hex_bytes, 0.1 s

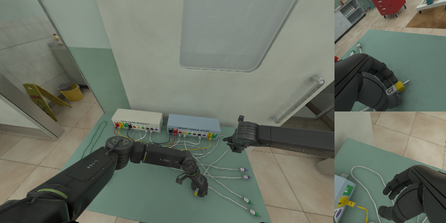R 311 523 296, -35 80 49, 84 50 -23, 19, tips 13 23 104, 20 55 106, 5 55 105, -8 34 55, -18 33 50. L 147 681 110, -8 99 -13, -85 0 53, 19, tips 12 -23 104, 20 -55 106, 5 -55 105, -8 -34 55, -18 -33 50. Base. Camera 694, 0 71 70, 100 0 0

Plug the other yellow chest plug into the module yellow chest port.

800800800800800800C32800800800800800800800800800800800800800800800800800800800800800D737FF7E18008008268008008207FF800800800800800800800800800
